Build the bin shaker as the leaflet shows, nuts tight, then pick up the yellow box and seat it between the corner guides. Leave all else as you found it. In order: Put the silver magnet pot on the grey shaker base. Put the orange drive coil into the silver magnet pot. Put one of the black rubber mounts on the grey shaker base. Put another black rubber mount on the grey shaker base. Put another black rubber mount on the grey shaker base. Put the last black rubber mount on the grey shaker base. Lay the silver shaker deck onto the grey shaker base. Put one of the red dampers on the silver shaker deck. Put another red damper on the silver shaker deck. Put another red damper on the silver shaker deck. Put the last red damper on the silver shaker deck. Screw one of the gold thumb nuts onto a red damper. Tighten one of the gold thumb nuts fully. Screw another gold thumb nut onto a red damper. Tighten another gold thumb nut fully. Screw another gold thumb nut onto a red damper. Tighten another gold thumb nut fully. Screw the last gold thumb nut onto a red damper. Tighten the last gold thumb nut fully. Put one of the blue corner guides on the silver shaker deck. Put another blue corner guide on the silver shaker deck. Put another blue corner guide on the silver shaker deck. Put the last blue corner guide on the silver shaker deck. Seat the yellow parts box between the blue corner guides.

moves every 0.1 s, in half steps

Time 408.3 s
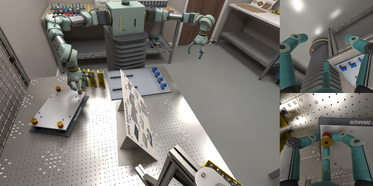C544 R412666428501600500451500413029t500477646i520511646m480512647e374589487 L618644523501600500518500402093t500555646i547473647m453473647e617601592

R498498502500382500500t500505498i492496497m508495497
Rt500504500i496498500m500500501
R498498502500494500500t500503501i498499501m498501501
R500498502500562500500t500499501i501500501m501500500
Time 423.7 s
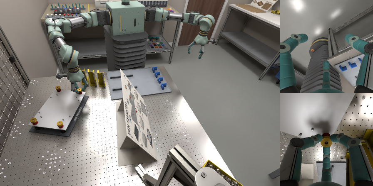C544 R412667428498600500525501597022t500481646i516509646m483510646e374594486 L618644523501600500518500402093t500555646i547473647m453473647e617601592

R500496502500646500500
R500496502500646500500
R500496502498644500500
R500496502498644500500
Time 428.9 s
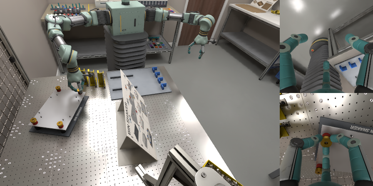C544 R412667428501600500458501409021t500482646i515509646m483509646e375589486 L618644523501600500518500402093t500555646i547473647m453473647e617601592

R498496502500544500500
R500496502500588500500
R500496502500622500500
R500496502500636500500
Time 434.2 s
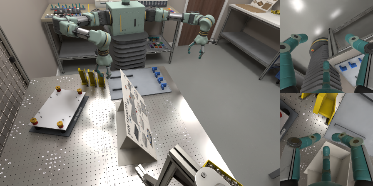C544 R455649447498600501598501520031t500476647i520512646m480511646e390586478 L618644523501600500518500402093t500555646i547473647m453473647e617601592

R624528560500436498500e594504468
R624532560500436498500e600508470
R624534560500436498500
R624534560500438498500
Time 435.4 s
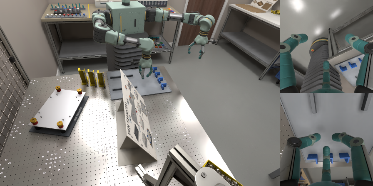C544 R515667473499600500532501595031t500476647i520512646m479512647e447593472 L618644523501600500518500402093t500555646i547473647m453473647e617601592

R622530560502438498500
R621526558500438498500
R621522558500438498500
R608516552500444498500
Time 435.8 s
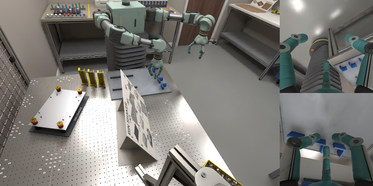C544 R536672482499600500497500600031t500476647i520512646m479512647e468596479 L618644523501600500518500402093t500555646i547473647m453473647e617601592

R586508542500456498500
R556504528500470498500
R527500515
R509498506
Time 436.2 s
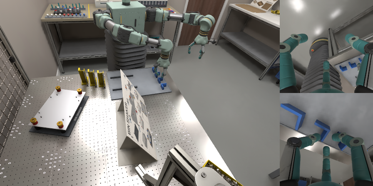C544 R549673487499600500475500597031t500476647i520512646m479512647e479598486 L618644523501600500518500402093t500555646i547473647m453473647e617601592

hold
R498496502
hold
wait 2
R494496501
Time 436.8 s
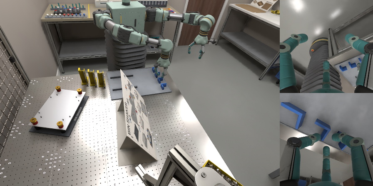C544 R549673487500600500475500597031t500476647i520512646m479512647e480598486 L618644523501600500518500402093t500555646i547473647m453473647e617601592

hold
hold
R496498501
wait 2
R496520501
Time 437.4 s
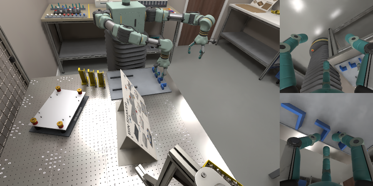C544 R548673487500600500475500597031t500476647i520512646m479512647e479598486 L618644523501600500518500402093t500555646i547473647m453473647e617601592

R498542498
R498552498
R498546498
R496528501
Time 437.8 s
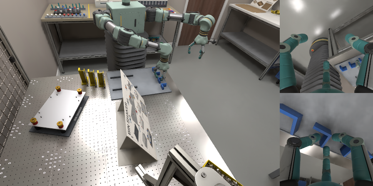C544 R549680487500600500475500597031t500476647i520512646m479512647e480603487 L618644523501600500518500402093t500555646i547473647m453473647e617601592

R496514501
hold
Rt500504500i497498501m504498500
Rt500505500i492495501m505497500
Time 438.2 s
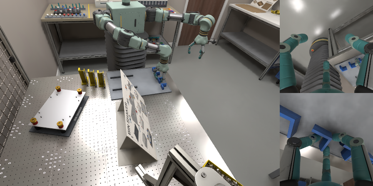C544 R548683487500600500475500597030t500477647i520511647m480512647e480605487 L618644523501600500518500402093t500555646i547473647m453473647e617601592

Rt500505500i496498500m505497500
Rt500505500i495497500m505497500
Rt500505500i497498499m505497500
Rt500503498i494496497m505497497
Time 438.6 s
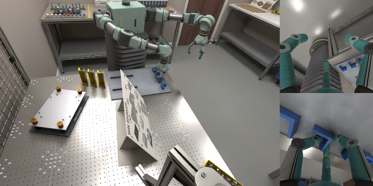C544 R548683487500600500475500597017t500483647i514508647m486509647e480605487 L618644523501600500518500402093t500555646i547473647m453473647e617601592

Rt500507496i489493494m509494494
Rt500511494i486491492m512492492
Rt500512494i489492493
Rt500513493i494492495m505493496
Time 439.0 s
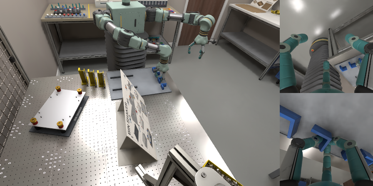C544 R548683487500600500475500597007t500483646i506506644m493506643e480605487 L618644523501600500518500402093t500555646i547473647m453473647e617601592

Ri496492496
Rt500511495i491492494m508493495
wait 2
R480482494500508498500
R462468481500516498500
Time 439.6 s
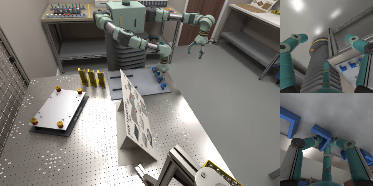C544 R547682486500600500477500597007t500483646i505506644m493506643e480604486 L619644523501600500518500402093t500555646i547473647m453473647e617601592

R429454461500530498500
R402454448500540500500
R384456437500548500500
R377460434500550500500
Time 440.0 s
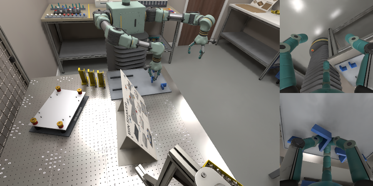C544 R532675478501600500500500600007t500483646i505506644m493506643e465599478 L618644523501600500518500402093t500555646i547473647m453473647e617601592

R377464432500552500500
R375468433502552500500
R375470431502552502500
R373472431502552502500
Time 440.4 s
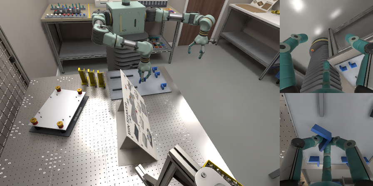C544 R514670468501600500526500597007t500483646i505506644m493506643e444595471 L618644523501600500518500402093t500555646i547473647m453473647e617601592

R373474431500552502500
R373476431500552500500
R373476431500552500500
R373476431500552500500
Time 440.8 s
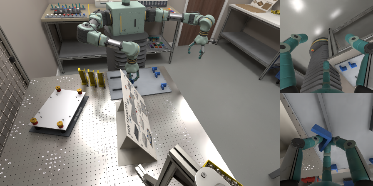C544 R490666455501600500557499582007t500483646i505506644m493506643e424593470 L618644523501600500518500402093t500555646i547473647m453473647e617601592

R373478431500552500500
R372480429500552500500
R372482429500552500500
R372482429500552500500t500512494i493492494m507493495
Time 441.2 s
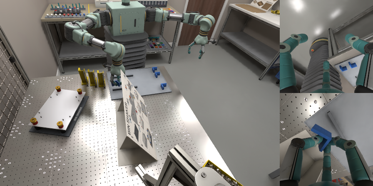C544 R469663443501600500579499562007t500483646i505506644m493506643e407592472 L618644523501600500518500402093t500555646i547473647m453473647e617601592

R373484431500552500500
R373486431500554502500
R373488431500554502500
R374488429500552502500
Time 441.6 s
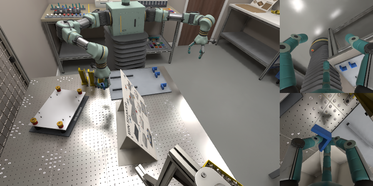C544 R448661432501600500594499535007t500483646i505506643m493506643e394592476 L618644523501600500518500402093t500555646i547473647m453473647e617601592

R372490429500552500500
R372494429500552500500
R375500431500552500500
R382506435500550500500
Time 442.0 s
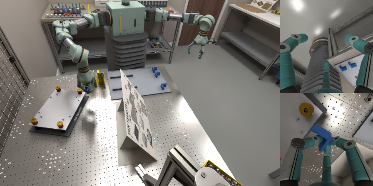C544 R427661420501600500600499506007t500483646i505506643m493506643e388593479 L618644523501600500518500402093t500555646i547473647m453473647e617601592

R402512448498540500500
R430518463498528502500
R462514481498516502500
R482508493
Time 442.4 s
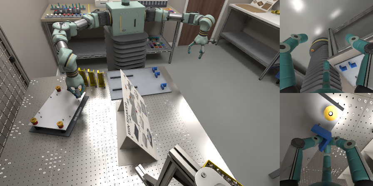C544 R415664414501600500599499489007t500483646i505506643m493506643e387596479 L618644523501600500518500402093t500555646i547473647m453473647e617601592

hold
hold
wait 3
R503496504
hold
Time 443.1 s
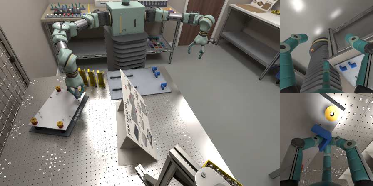C544 R415664414500600500599499489007t500483646i505506643m493506643e387596479 L618644523501600500518500402093t500555646i547473647m453473647e617601592

hold
hold
hold
R500500502501500504500
R502502502500500508500
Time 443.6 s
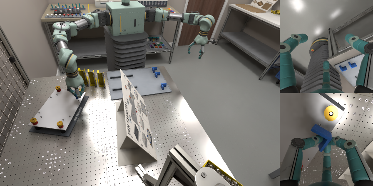C544 R416664414500600500599500489007t500483646i505506643m493506643e387596479 L618644523501600500518500402093t500555646i547473647m453473647e617601592

R504508501500500512500
R505512503500500512500
R503514504500500510500i494491495m506493495
R500512502
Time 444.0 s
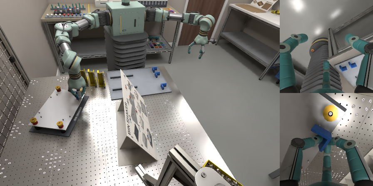C544 R416666414493600500599507489007t500483646i506506644m493506643e390596477 L618644523501600500518500402093t500555646i547473647m453473647e617601592

R498510502
R498508502i492493494m507494495
R498508502
R498508502
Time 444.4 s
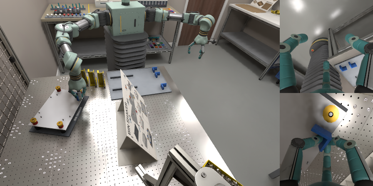C544 R416668414492600500599508489007t500483646i505506643m493506643e390597477 L618644523501600500518500402093t500555646i547473647m453473647e617601592

R498512502
R500514502
hold
R500504502
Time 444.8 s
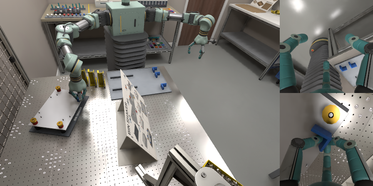C544 R416671413492600500599508489007t500483646i505506643m493506643e391599477 L618644523501600500518500402093t500555646i547473647m453473647e617601592

hold
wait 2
Rt500506497i496496497m504497497
Rt500501500i499500500m501500500
Rt500499500i501501500m499501500
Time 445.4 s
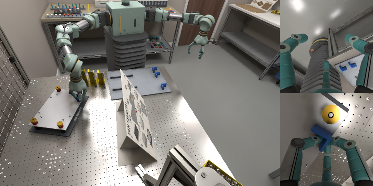C544 R416671413492600500599508489009t500482647i506507644m493507643e391599477 L618644523501600500518500402093t500555646i547473647m453473647e617601592

Rt500498500i502501500m498501500
Rt500497500i503502500m497502500
Rt500496500i508503501m494503501
Rt500496500i509503502m492503502
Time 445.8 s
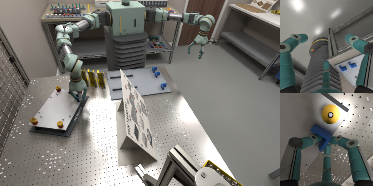C544 R416671413492600500599507489019t500478647i511509644m488509644e391599477 L618644523501600500518500402093t500555646i547473647m453473647e617601592

Rt500499500i509502502m493502502
Rm494501502
Ri504501501
R499484504
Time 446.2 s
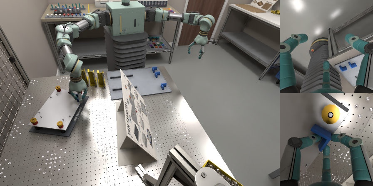C544 R416671413492600500599507489027t500477647i518511646m481511646e391599477 L618644523501600500518500402093t500555646i547473647m453473647e617601592

R502462508500498500500i502501501
R513434516500492500500e500458502
R530410531500486500500
R552404549500480500500t500499500i501500500m498501500
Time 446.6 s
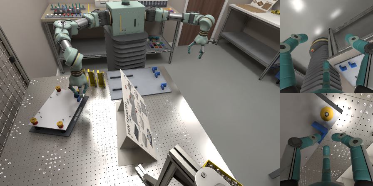C544 R419660416493600500600507494029t500477647i519511647m481511646e389593478 L618644523501600500518500402093t500555646i547473647m453473647e617601592

R572412568502474498500
R585430579502470498500
R594446588502468498500
R597462591502466498500
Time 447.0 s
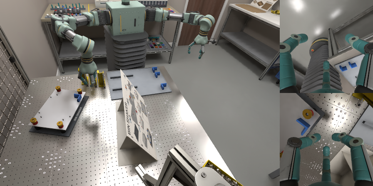C544 R434649429494600498599506511031t500477647i520511647m479512646e387586480 L618644523501600500518500402093t500555646i547473647m453473647e617601592

R602474594502466498500
R602482594502466498500
R604490596502466498500
R602496594502464498500
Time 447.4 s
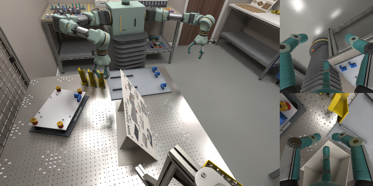C544 R451646444495600498595506530031t500477647i520511647m479512646e391583479 L618644523501600500518500402093t500555646i547473647m453473647e617601592

R602500596502464498500
R602504594502464498500
R602508594502466498500e575496479
R602512594502466498500
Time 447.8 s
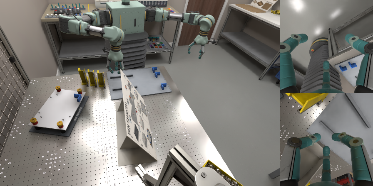C544 R469648459496600497587505549031t500477647i520511647m479512646e401583475 L618644523501600500518500402093t500555646i547473647m453473647e617601592

R602516594502466498500
R602518594504464497500
R600520595504464497500
R599522593504466497500
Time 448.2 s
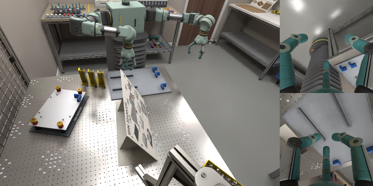C544 R484650472497600498577504564031t500477647i520511647m479512646e416583472 L618644523501600500518500402093t500555646i547473647m453473647e617601592

R599524593502466498500
R599526593502466498500
R599528593502464498500
R599530593502464498500
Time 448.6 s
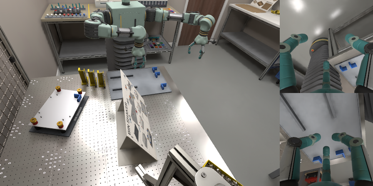C544 R504656489498600498561502579031t500477647i520511647m479512646e435586471 L618644523501600500518500402093t500555646i547473647m453473647e617601592

R597534591502466498500
R597536589502466498500
R595540590504466497500
R594544588504466497500
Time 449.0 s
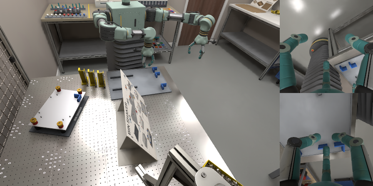C544 R519661501499600499546501589031t500477647i520511647m479512646e456591475 L618644523501600500518500402093t500555646i547473647m453473647e617601592

R592550586502468498500
R580550574502472498500
R558546556500478498500
R533534534
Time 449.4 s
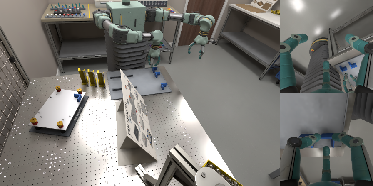C544 R534671514499600500529500596031t500477647i520511647m479512646e472597482 L619644523501600500518500402093t500555646i547473647m453473647e617601592

R514518518500494498500
hold
hold
hold
hold
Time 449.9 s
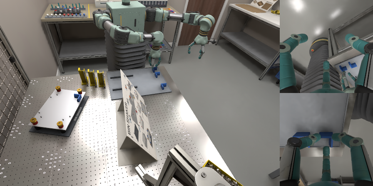C544 R536672516500600500528500596031t500477647i520511647m479512646e475599483 L618644523501600500518500402093t500555646i547473647m453473647e617601592

hold
hold
R496498499
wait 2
R496498501
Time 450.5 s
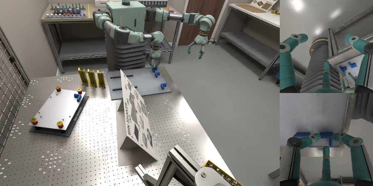C544 R535673516500600500528500596031t500477647i520511647m479512646e475599483 L618644523501600500518500402093t500555646i547473647m453473647e617601592

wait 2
R498510500500498500500
R500524498
R502540498
R500546500
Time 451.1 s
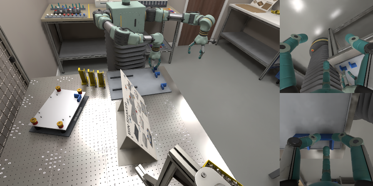C544 R536676515500600500527500596031t500477647i520511647m479512646e475601483 L618644523501600500518500402093t500555646i547473647m453473647e617601592

R500540500
R498530502
R498516500500500500500
hold
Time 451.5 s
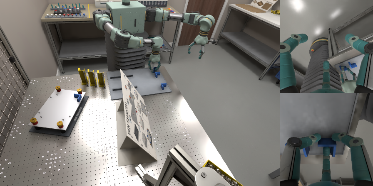C544 R536682515500600500527500596031t500477647i520511647m479512646e475606484 L618644523501600500518500402093t500555646i547473647m453473647e617601592

hold
Rt500504500i496498500m503499500
Rt500505500m509495500
Rt500505500i495498500
